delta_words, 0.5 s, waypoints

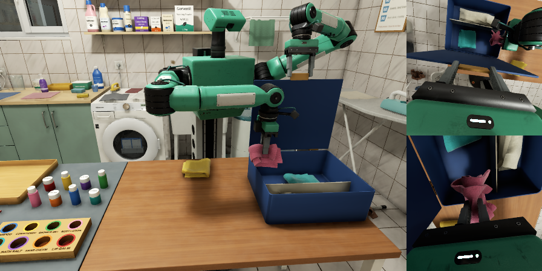R 229 400 811, -1 100 1, 6 1 -100, 16. L 369 138 932, 1 97 -24, -100 0 -4, 70. Base. Camera 1391, 0 39 92, 100 0 0

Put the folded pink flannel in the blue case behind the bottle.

R right 65 down 34 away 11 cw 1 close 5 L right 1 up 1 tipaway 0 close 5 B500500500
